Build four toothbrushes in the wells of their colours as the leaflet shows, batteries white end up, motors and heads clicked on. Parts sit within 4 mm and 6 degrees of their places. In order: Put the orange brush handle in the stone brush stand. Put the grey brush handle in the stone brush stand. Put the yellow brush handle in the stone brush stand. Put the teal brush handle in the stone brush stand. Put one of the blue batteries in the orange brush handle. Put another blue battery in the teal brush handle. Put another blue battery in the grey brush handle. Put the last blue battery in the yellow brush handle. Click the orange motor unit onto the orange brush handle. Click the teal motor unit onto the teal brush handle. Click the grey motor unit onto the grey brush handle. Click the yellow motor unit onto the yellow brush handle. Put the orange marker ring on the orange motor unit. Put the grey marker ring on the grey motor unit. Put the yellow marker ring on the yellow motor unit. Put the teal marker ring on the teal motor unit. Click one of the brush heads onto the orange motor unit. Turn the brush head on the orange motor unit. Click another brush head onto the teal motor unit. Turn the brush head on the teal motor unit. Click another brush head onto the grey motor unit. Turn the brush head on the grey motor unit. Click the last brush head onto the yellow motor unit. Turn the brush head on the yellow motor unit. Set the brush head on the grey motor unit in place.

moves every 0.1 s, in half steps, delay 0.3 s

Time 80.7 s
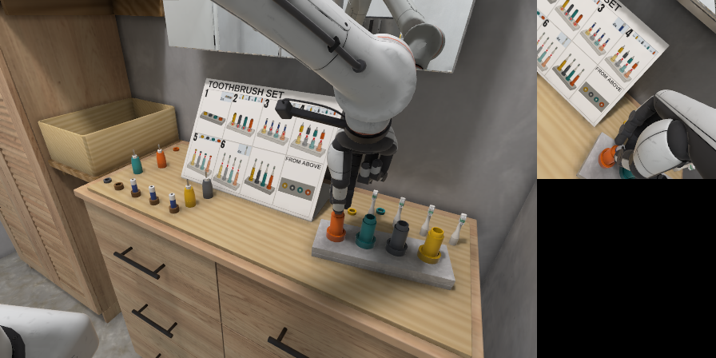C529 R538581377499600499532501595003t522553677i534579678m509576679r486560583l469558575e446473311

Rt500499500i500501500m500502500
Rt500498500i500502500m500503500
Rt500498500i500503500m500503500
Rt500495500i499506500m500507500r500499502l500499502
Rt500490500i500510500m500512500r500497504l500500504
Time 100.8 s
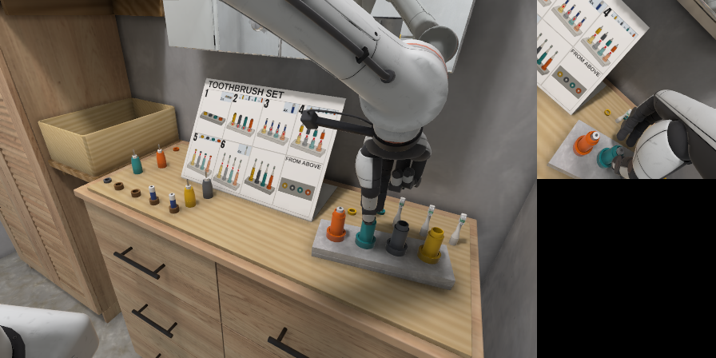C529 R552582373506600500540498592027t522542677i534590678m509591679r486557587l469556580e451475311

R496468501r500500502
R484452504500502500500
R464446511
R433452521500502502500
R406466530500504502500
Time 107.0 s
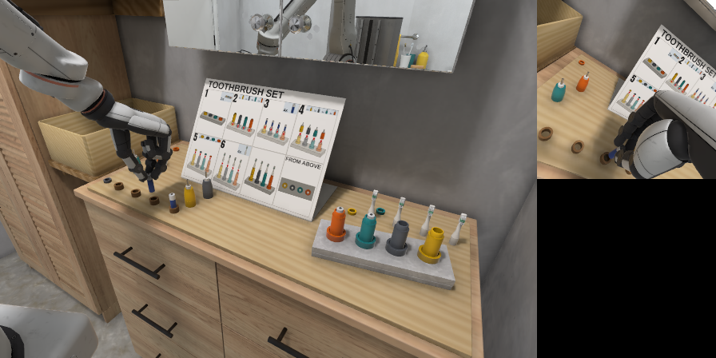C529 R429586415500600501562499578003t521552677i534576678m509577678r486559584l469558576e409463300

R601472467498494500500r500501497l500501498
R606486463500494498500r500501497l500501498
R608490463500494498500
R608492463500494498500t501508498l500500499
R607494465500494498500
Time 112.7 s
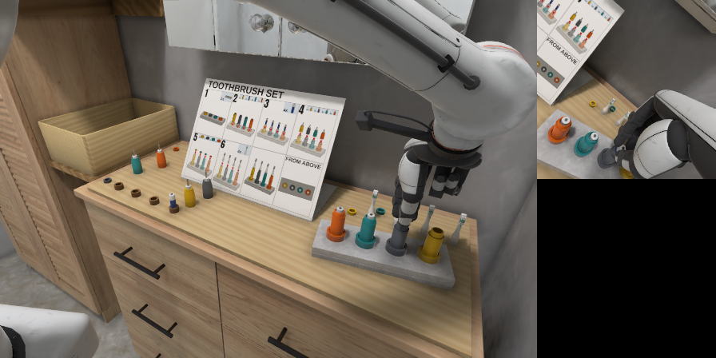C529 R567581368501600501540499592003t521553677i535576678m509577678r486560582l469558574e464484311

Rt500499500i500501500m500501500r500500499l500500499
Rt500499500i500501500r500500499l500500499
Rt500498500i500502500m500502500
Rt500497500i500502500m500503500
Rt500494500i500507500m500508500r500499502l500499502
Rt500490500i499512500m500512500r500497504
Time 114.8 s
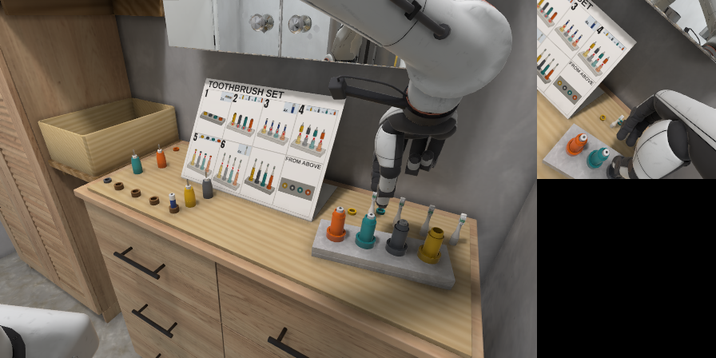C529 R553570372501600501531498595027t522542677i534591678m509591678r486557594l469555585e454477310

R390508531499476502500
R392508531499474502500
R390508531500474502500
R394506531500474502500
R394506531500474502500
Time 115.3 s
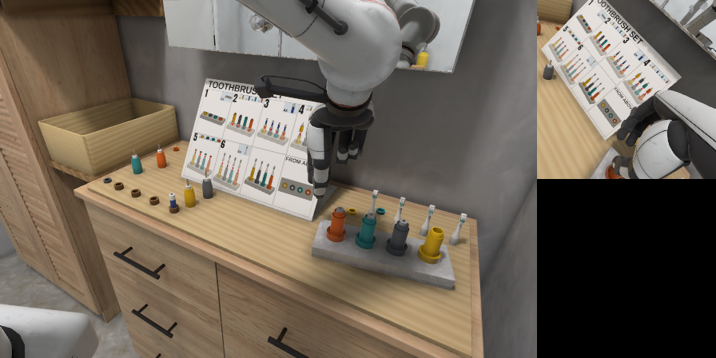C529 R524572381501600500510499599027t522542677i534591678m509591678r486557594l469555585e439470309

R394508531500474502500
R392508531499474504500
R392506531499474504500
R395506532500474502500
R394508531500476502500
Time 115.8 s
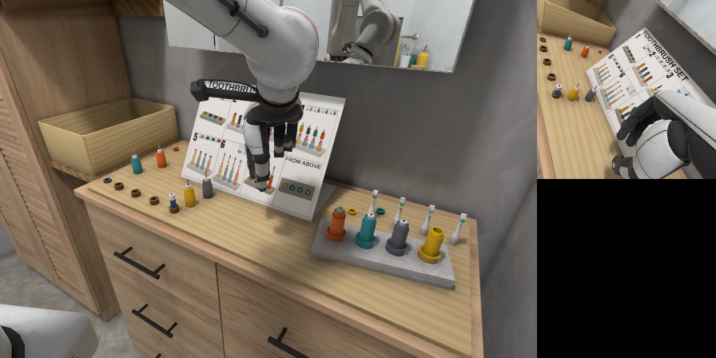C529 R496575390502600501486500599027t522542677i534591678m509591678r486557594l469555585e427466308

R394508531500478502500
R395510532500478502500
R395514532500478502500
R400522529501480504500
R412538526501484504500
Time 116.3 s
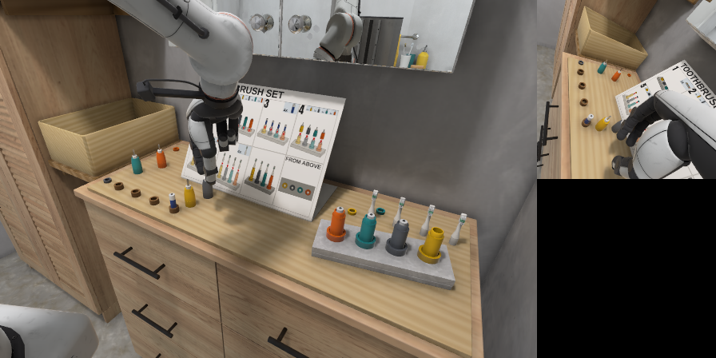C529 R467577398502600500464501593027t522542677i534591678m509591678r486557594l469555585e419464306

R433550521502486501500
R460550512502490501500
R484538504503494503500
R498520500
R500508498500500502500
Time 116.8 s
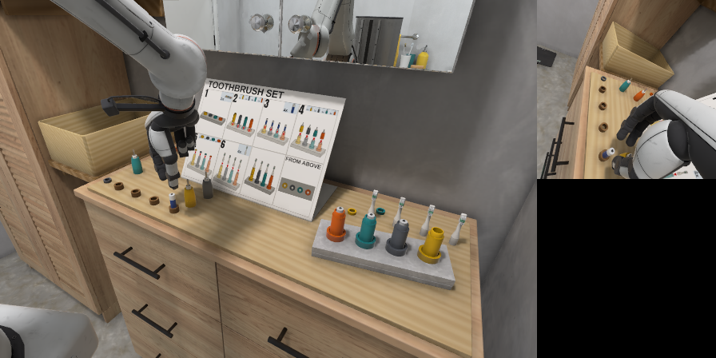C529 R444588406502600500449501586027t522542677i534591678m509591678r486557594l469555585e417465310

hold
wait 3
R502500500
R503500497
hold
hold
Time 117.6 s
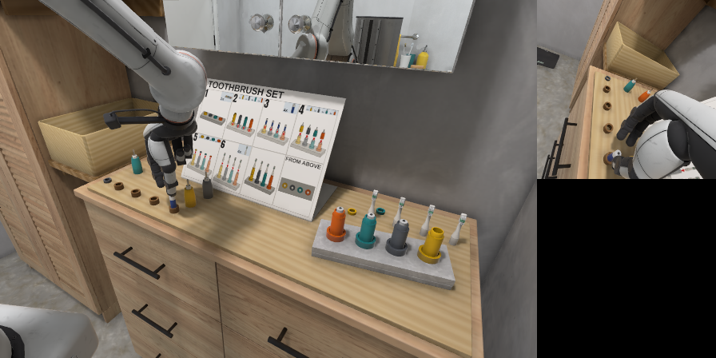C529 R444590406500600500448500585027t522542677i534591678m509591678r486557594l469555585e419465312

R500498500
hold
R500504500t500506500i500493500m500494500
R500514502
R502522501501500498500t500506500i500493500m500494500
R502528500t500505500i500493500m500494500
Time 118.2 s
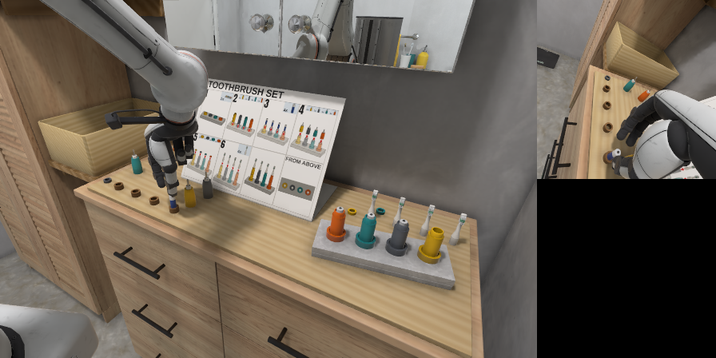C529 R444590406500600500448500585027t522542677i534591679m509591678r486557594l469555585e419465312

R500524498t500505500i500493500m500494500
Rt500505499i500493499m500494499
Rt499505499i500493499m500494499
R500498498t500502499i499498499m500499499
Rt500505499i499497499m500498499r500500498l501500499
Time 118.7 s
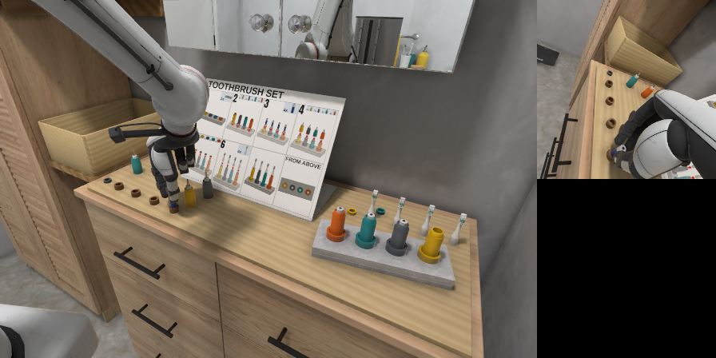C529 R445596406501600501448500586007t522551677i534579679m509580678r486557594l469555585e421466315

Rt501509497m499497498r500500496l501501496
Ri499497499r500500496
Ri499496499r500500496l501501496
Ri499495498m500496498r500500496l501501496
Rr500501496
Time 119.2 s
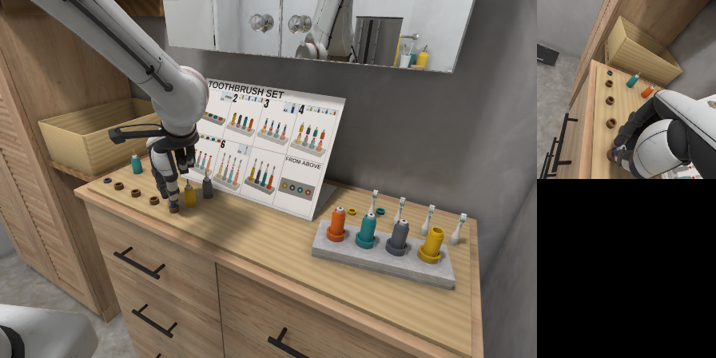C529 R444596406501600501448500585003t522553676i534576678m509579678r486557591l470556582e421466315

Rr500501496l500501497
R500494500i499497499r500501496l500501497
R500486500
R500472498r500501496l500501497
R500458498
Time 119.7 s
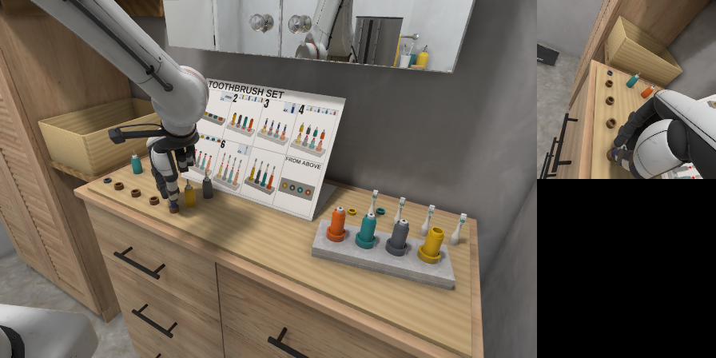C529 R444596406501600501448500585002t522554676i534575678m509579678r486558585l470558577e421466315

R505440497500502500500
R511428495498506500500r499502498l500501498
R531422490498510500500
R558424484500512500500
R584440475500514502500
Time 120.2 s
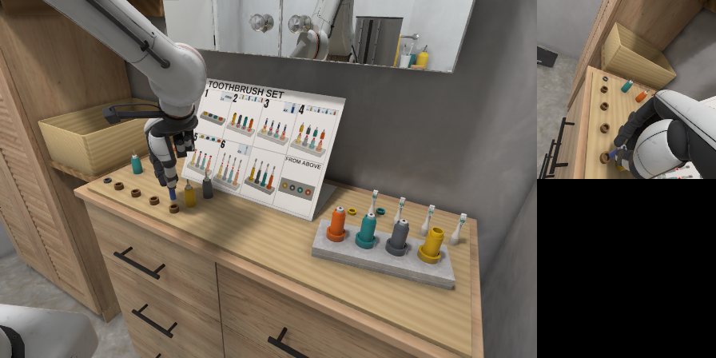C529 R445586406501600501449500586002t522554676i534576678m509579678r486559581l469559573e418465310

R598464469499516502500
R605482468498516500500
R607490467498518499500
R607494467498520499500
R609494467498520499500
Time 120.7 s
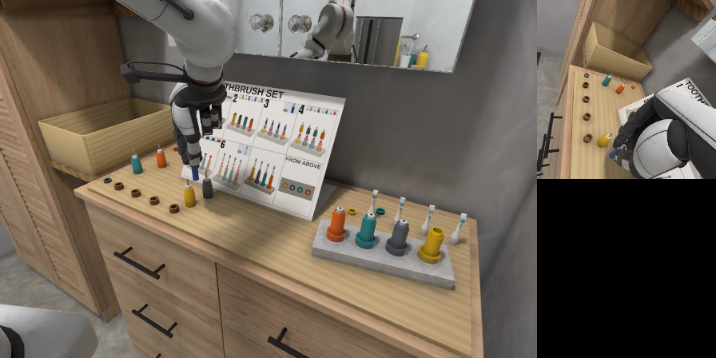C529 R464570400500600502460499592002t522554676i534576678m509579678r486560579l469560572e416464304

R607494467500520498500
R607494467500520498500
R607494467500522498500
R607494467499522496500
R609494467499522496500
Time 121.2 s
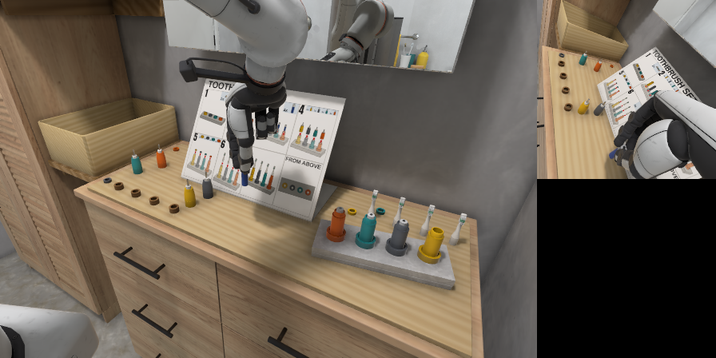C529 R493568391500600501478499597002t522554676i534576678m509579678r486560579l469560572e424465307

R605494468498522499500
R605494468498522499500
R605494468499520496500
R607496465501520496500
R607496465500520498500
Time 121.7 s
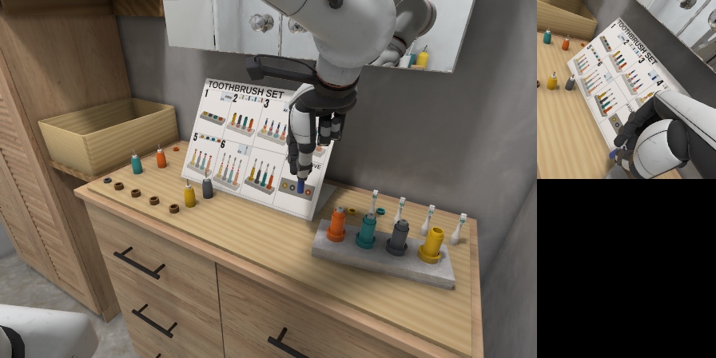C529 R522566382500600500498500600002t522554676i534576678m509579678r486560579l469560572e437469310

R607496465500520498500t500506499i499496499r500501500
R605496468499520496500
R605498466501518496500
R605502466501516496500
R599508467500516498500
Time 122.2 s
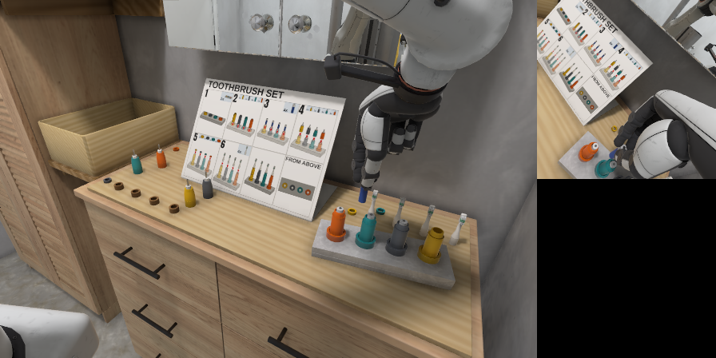C529 R551565373500600500516500599002t522554676i534576678m509579678r486561579l469560572e453476311

R592514471500514498500
R571522478501510496500
R546528484501506496500
R517522494499504496500
R503510497
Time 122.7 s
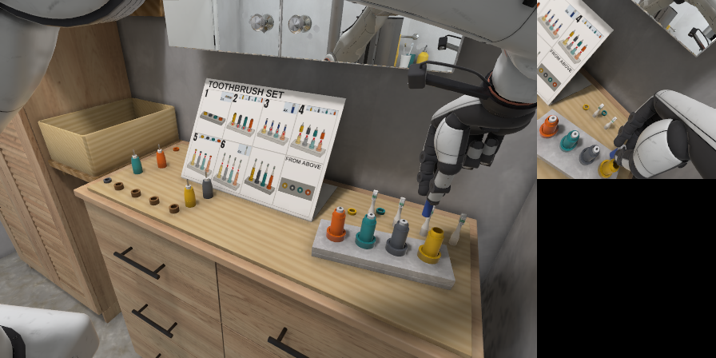C529 R577567364500600500529500596002t522554677i534575678m509579678r486561580l469560572e470490310

hold
hold
hold
hold
hold
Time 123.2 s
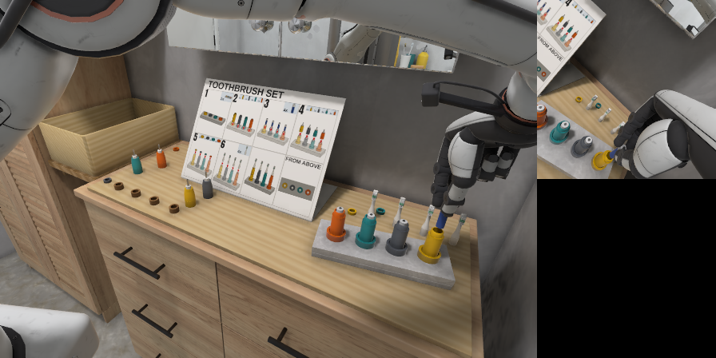C529 R581571363501600500532500595002t522554677i534575678m509579678r486561580l469560572e474494310

R496498501
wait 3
R498500499502500501500
R498502499505500503500
R499506496
R498508499
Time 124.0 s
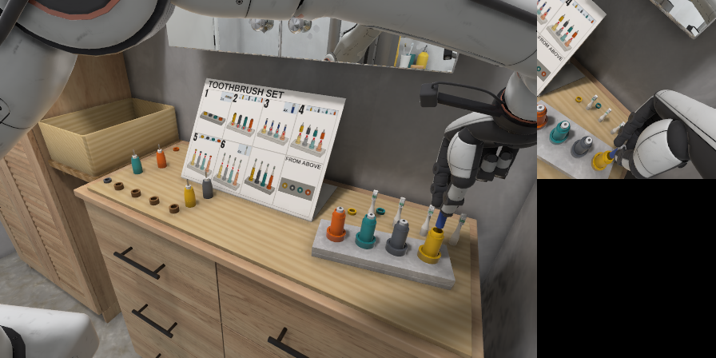C529 R581571363501600500532500595002t522554677i534575678m509579678r486561580l469560572e474494310

R498510499
R498508500
R498508499
R496508501
R498510500
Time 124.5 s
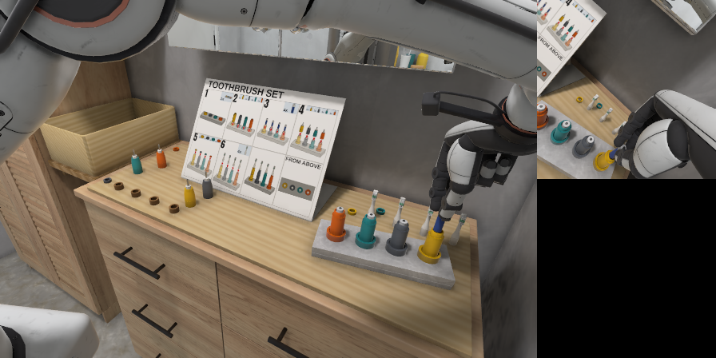C529 R581574363500600502532498595002t522554677i534575678m509579678r486561580l469560572e475494310

R498510499
R498510499
R498508499
R498510500
R498510500
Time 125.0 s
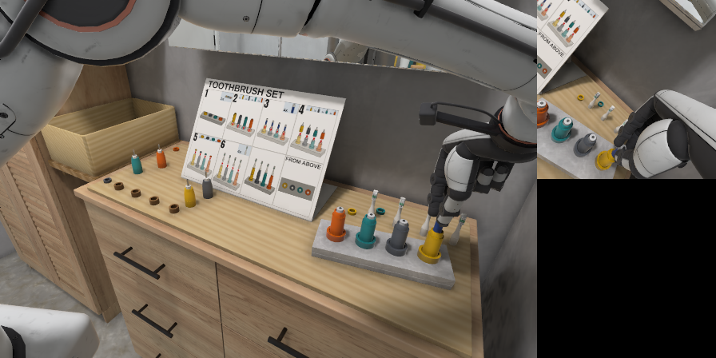C529 R581577363500600502532498595002t522554677i534575678m509579678r486561580l469560572e475495310

R498510500
R498508499
R498508499
R498508499
R498508500
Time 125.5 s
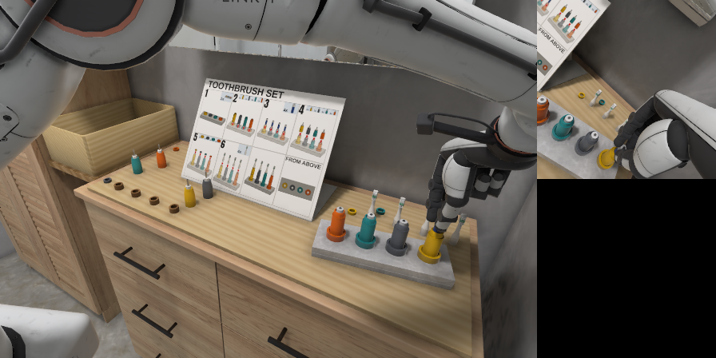C529 R581580363500600502532498595002t522554677i534575678m509579678r486561580l469560572e476495310

hold
hold
R498496499
hold
hold
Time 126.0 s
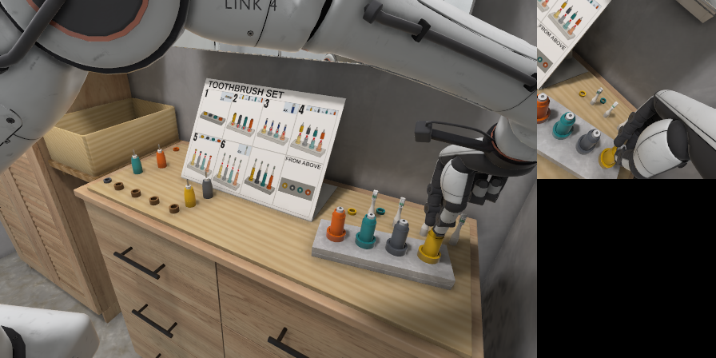C529 R581582363500600502532498595002t522554677i534575678m509579678r486561580l469560572e476496310

Rt500505498m500497499
Rt500502500i500499500m500499500
Rt500499500i500501500m500501500
Rt500499500i500502500m500501500
Rt500498500i500502500m500502500
Rt500497500i500503500m500503500
Rt500494500i500507500m500506500r500499502l500499502
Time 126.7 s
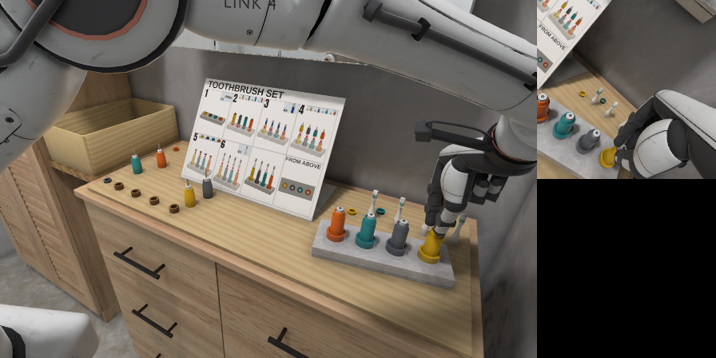C529 R581582363500600502532498595004t522553677i534576679m509580678r486561580l469560572e476496310

Rt500490500i499513500m500511500r500498506
Rt500486500i499517500m500515500r500498505l501497507
Rt500486500i500516500m500514500r500498509l502496506
Rl501498507
Rt500496500r500499507l501499505
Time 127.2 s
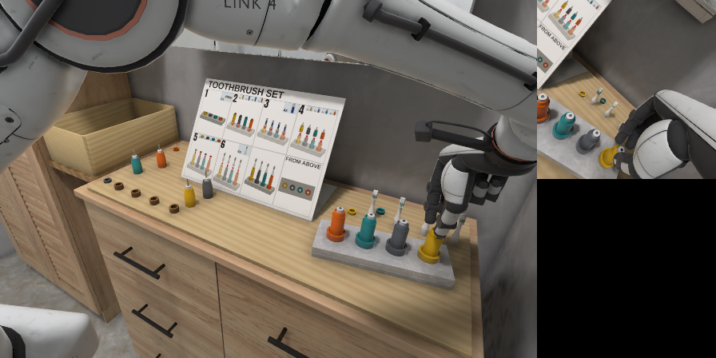C529 R581582363500600502532498595018t521546677i534584678m509587678r486560582l468559573e476496310

Rr500500503l500501504
Rr500500503l501500503
R498496499
R498486499
R496474501
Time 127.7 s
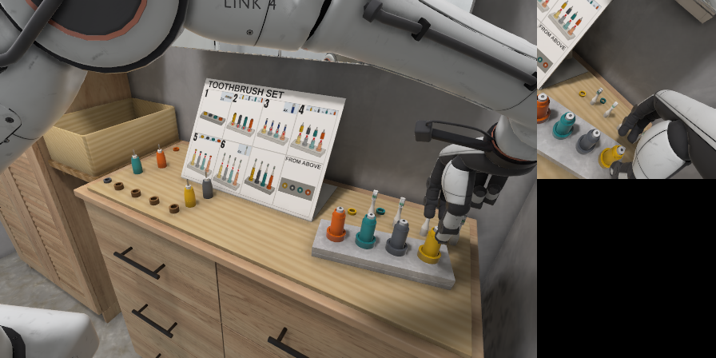C529 R581582363500600502532498595046t521533677i534600678m509600678r486557592l470555583e476496310

R485460508
R469452516
R439454530500502500500
R414464544
R402478551500502500500
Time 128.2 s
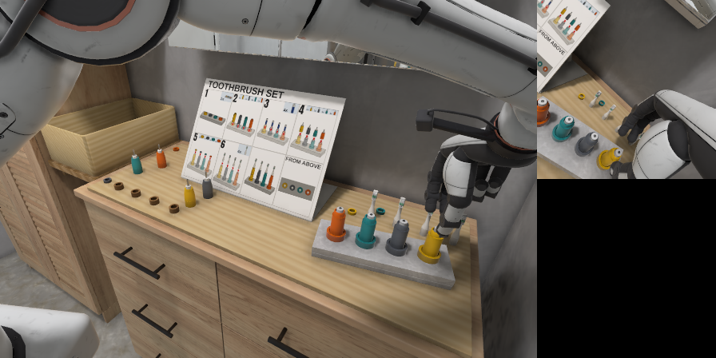C529 R580577363500600502532498595046t521533677i534600678m509601678r486557594l470555584e475494310

R398486552
R398492552499502502500
R398494552499502502500
R398496552500502500500
R397496550500502500500
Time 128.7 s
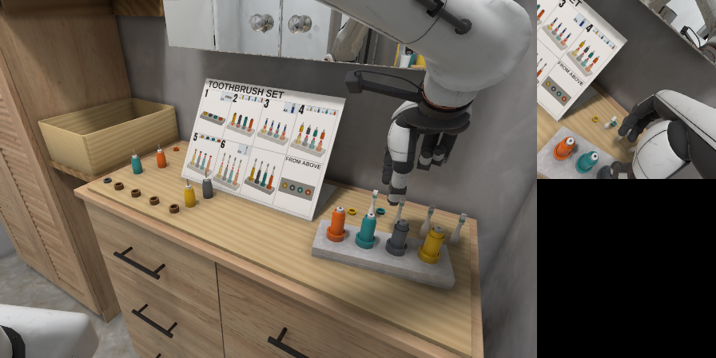C529 R559569375501600502534498594046t521533677i534600678m509601678r486557594l470555584e457479312

R397496550500502502500
R399496550500502502500
R399494550500502502500
R397494550500502502500
R397494550500502500500
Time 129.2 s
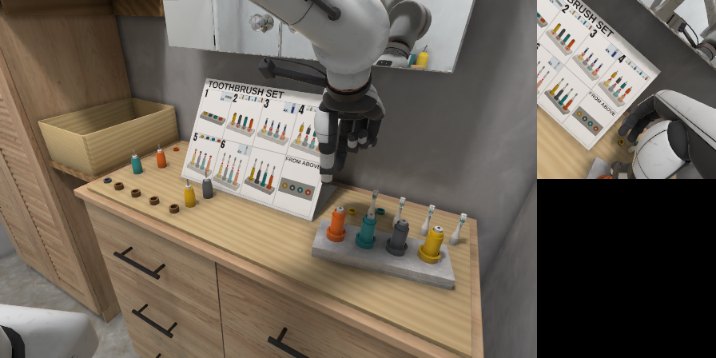C529 R531569390501600501536499593046t521533677i534600678m509601678r486557594l470555584e438469312

R399494550500504500500
R397494550
R397494550500502502500
R397494550500502502500
R397494550500502502500
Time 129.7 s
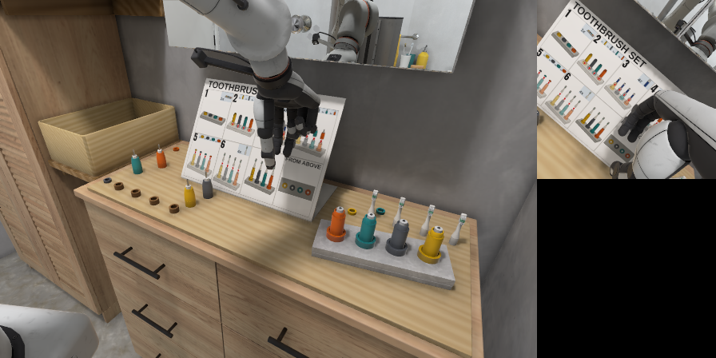C529 R501568405501600501540499592046t521533677i534600678m509601678r486557594l470555584e420465308

R397496550500504502500
R402496551
R402498555500502502500
R403498557500504502500
R403500559500504502500
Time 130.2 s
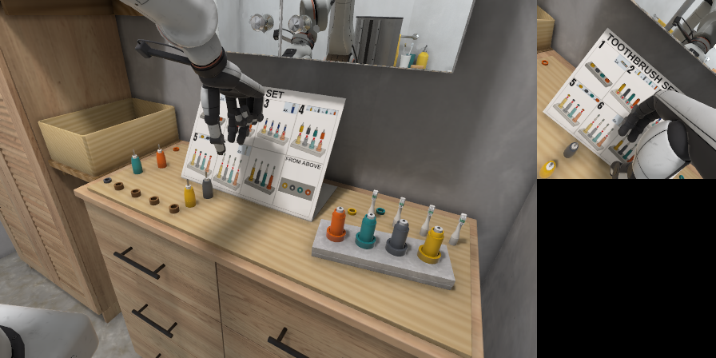C529 R474567420501600501542499591046t521533677i534600678m509601678r486557594l470555584e414464306

R406500561
R409502564500502502500
R410504570500504502500
R415508573
R420510576502502501500
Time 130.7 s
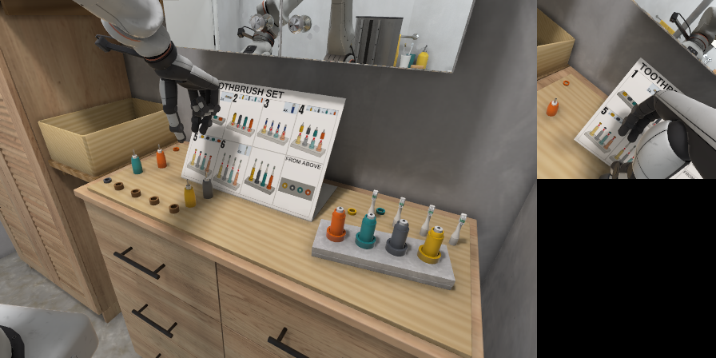C529 R448567436501600500544500590046t521533677i534600678m509601678r486557594l470555584e413465313

R424518577502502501500
R426530576502502501500
R439546563502502500500
R454558547
R475554525502502501500
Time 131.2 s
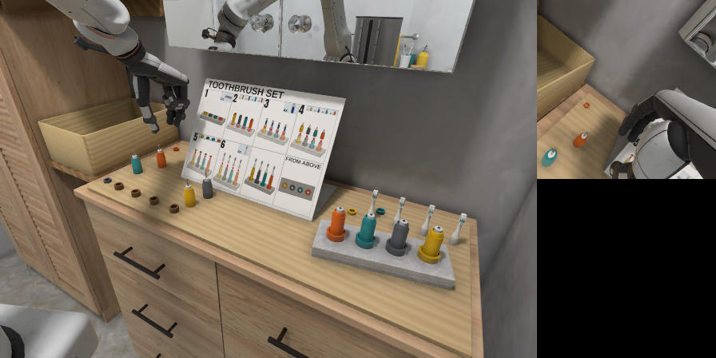C529 R426570457500600499547500588046t521533677i534600678m509601678r486557594l470555584e410470332

R492542508
R500520500
hold
hold
hold
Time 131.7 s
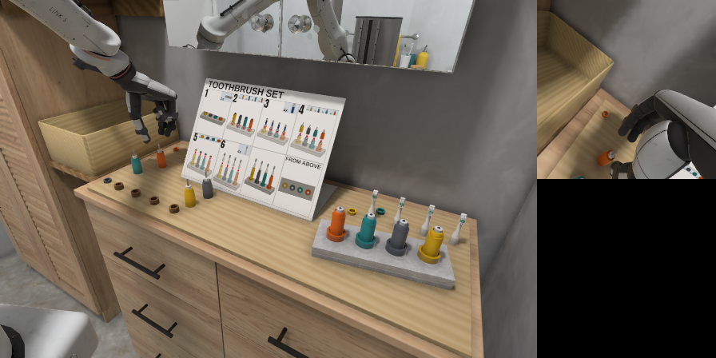C529 R417583467501600499548500588046t521533677i534600678m509601678r486557594l470555584e407475342

hold
hold
R505498497
hold
hold
hold
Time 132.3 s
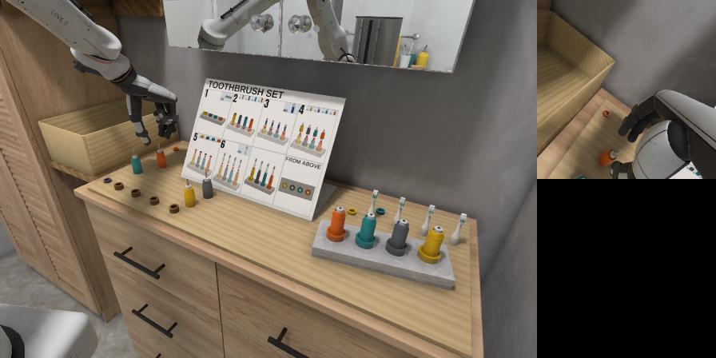C529 R417584467500600500548500588046t521533677i534600678m509601678r486557594l470555584e407476342

R500508498t500506500i500493500m500495500
R500520498500498500500
R500538498t500506500i499493500m500495500
R500548500t500505500i499493500m500495500
R500554498t500505500i500493500m500495500
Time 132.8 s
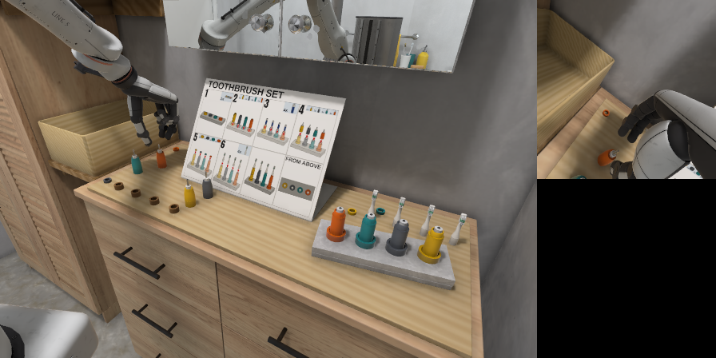C529 R417586467500600500548500588037t521537677i534595678m509597678r486557594l470555584e408476342

R501552498t500505500i500493500m500495500
R501530498t500505500i500493500m500495500
Rt500505500i500493500m500495500
Rt500505500i500493500m500495500
Rt500501500i500498499m500495500
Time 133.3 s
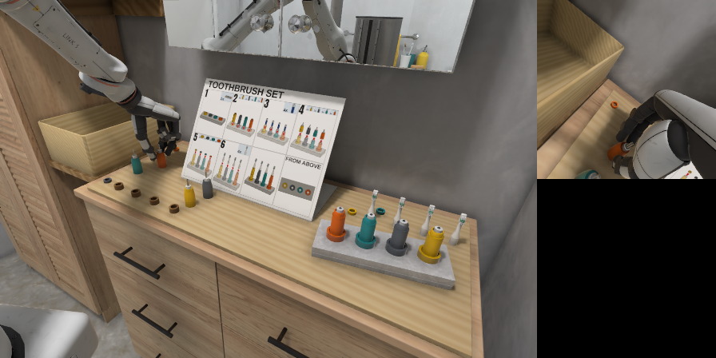C529 R417598467500600499547500588023t522544677i534586679m509590678r486557594l470555584e407479347

Rm500495500
Rt500505498i499495498m500499499
Rt500511497i499493498m500498498r500500498l500500498
Rt501513497i499493499m500498498r500500496l501500496
Rm500496498r500500496
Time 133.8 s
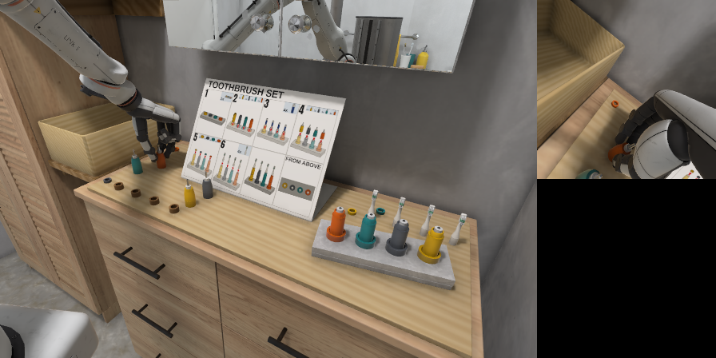C529 R417598467500600500547500588016t522545677i534581678m509584679r486557594l470555584e407479348

Rr500500496l501501496
Rr500500496l501501496
R501486498r500500496
R501468498r500501496l500501497
R503446497i499493498m500495498r500501496l500500497
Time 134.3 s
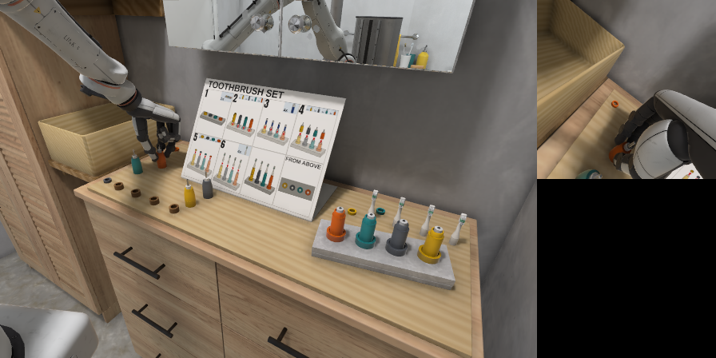C529 R417598467500600500547500588013t521548677i534580679m509585678r486557588l471556579e407479348

R506434492r499501496l500501497
R520418481500498500500t502512497r499501496l500501497
R535410468500496500500
R556418451r500502498l500501498
R567444438498496500500t502513496i498493497m500494497l500501499
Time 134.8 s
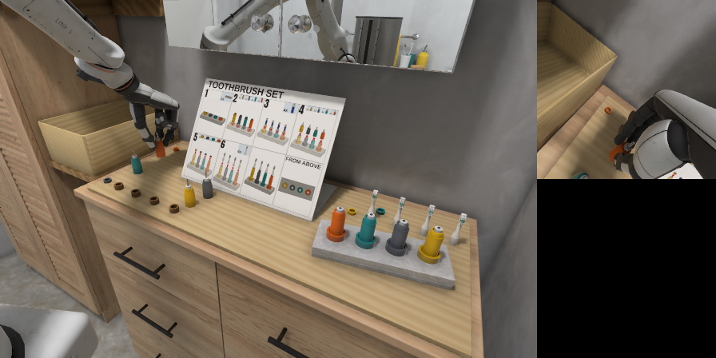C529 R418587466500600500547499588013t521548677i535579679m509585678r486558583l470557575e408476343

R579466429498496500500t502514496i498492497r500502499
R583480428498496500500r499502499
R588490424498496500500
R587492429498496500500m499494498
R590494430498496500500
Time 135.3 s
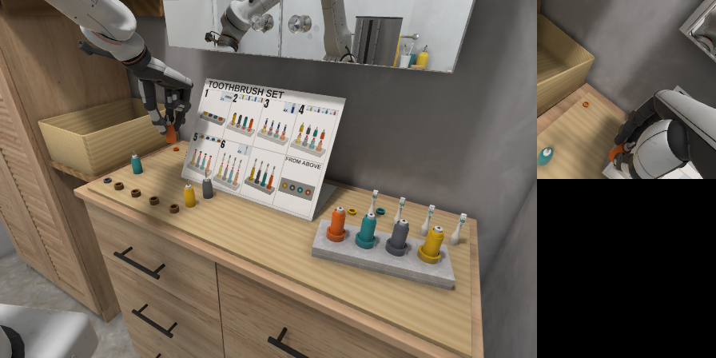C529 R435571451501600501544499590013t521548677i535579679m509585678r486560580l469559572e412468325

R588494433498496500500
R591496434
R591496436500496498500
R593498436
R593498436498496499500
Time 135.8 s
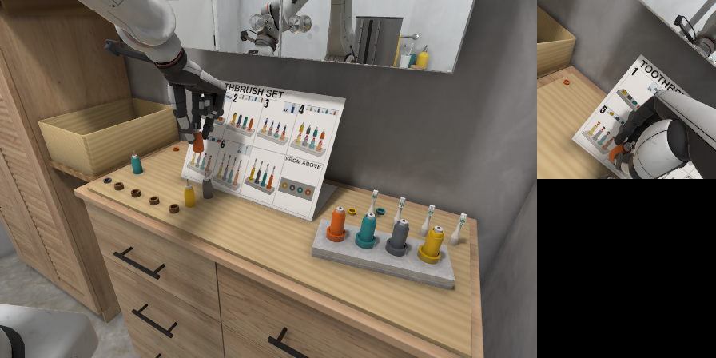C529 R458569432499600501540500591013t521548677i535579679m509585678r485561580l469559572e414465312

R594500437
R596498437500498498500
R592500438500496498500
R594498437t503514496
R594498437498496499500
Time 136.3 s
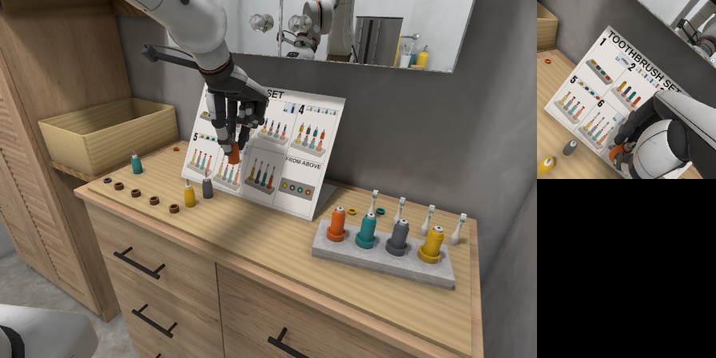C529 R483569415500600500538500593013t521548677i535579679m509585678r485561580l469559572e417464307

R592498438
R590500438498498500500
R592498438500496500500
R592498438500496498500
R591500436
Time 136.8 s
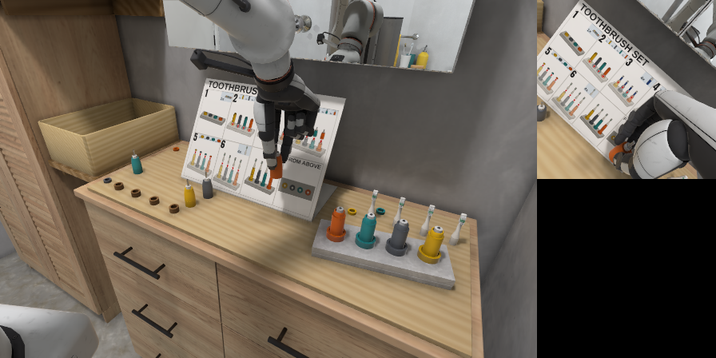C529 R509568398500600500535500594013t521548677i535579679m508585678r485561580l469559572e424465308

R582504442498498499500
R574510449
R552518462
R528520479500500498500
R510512491
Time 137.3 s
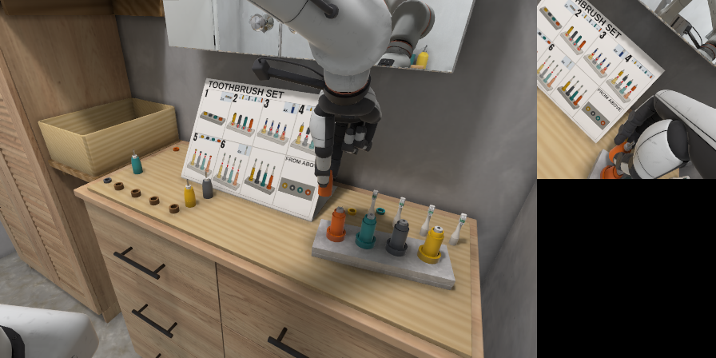C529 R533569381500600500532500595013t521548677i535579679m508585678r485561580l469559572e437469309

hold
hold
hold
hold
hold
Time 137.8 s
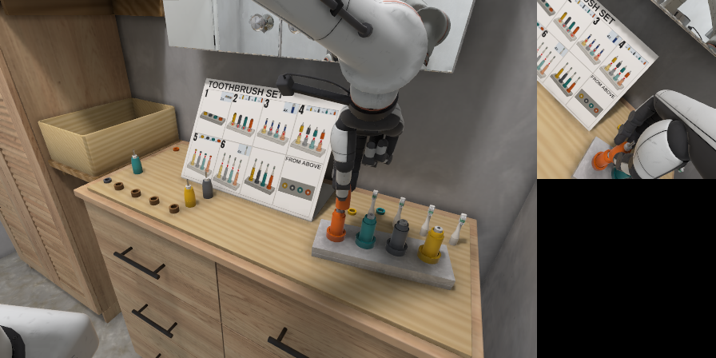C529 R539572377500600500532500595013t521548677i535579679m508585678r485561580l469559572e443471310

R496498501
R494498501
hold
hold
hold
R498498500502500501500
